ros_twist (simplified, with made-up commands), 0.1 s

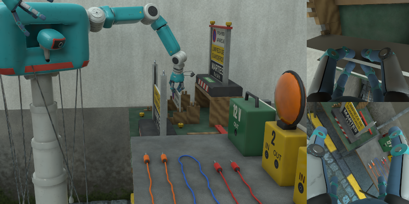R 340 -119 1296, 13 78 -61, 98 -19 -3, 126, tips 0 -73 123, 72 0 123, 0 72 123, -72 0 123. L 129 754 869, -31 21 -93, 94 21 -27, 20, tips 0 17 122, 16 0 121, 0 -16 121, -16 0 121. Base. Camera 1538 -579 1300, -75 61 -25, 64 77 0

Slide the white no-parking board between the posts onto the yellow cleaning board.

right_twist: {linear: {x: 0.000, y: 0.000, z: 0.000}, angular: {x: 0.00, y: 0.00, z: 0.00}}
right_gripper: {position: 0.126}
right_thumb: {thumb_x: 0.000, thumb_y: 0.000, thumb_z: 0.000}
right_index: {index_x: 0.000, index_y: 0.000, index_z: 0.000}
right_middle: {middle_x: 0.000, middle_y: 0.000, middle_z: 0.000}
right_ring: {ring_x: 0.000, ring_y: 0.000, ring_z: 0.000}
left_twist: {linear: {x: -0.017, y: 0.012, z: -0.055}, angular: {x: 0.00, y: 0.00, z: 0.00}}
left_gripper: {position: 0.014}
left_thumb: {thumb_x: 0.000, thumb_y: 0.000, thumb_z: 0.000}
left_index: {index_x: 0.013, index_y: 0.000, index_z: 0.012}
left_middle: {middle_x: 0.000, middle_y: -0.013, middle_z: 0.012}
left_ring: {ring_x: -0.013, ring_y: 0.000, ring_z: 0.012}
cmd_vel: {linear: {x: 0.000, y: 0.000}, angular: {z: 0.00}}
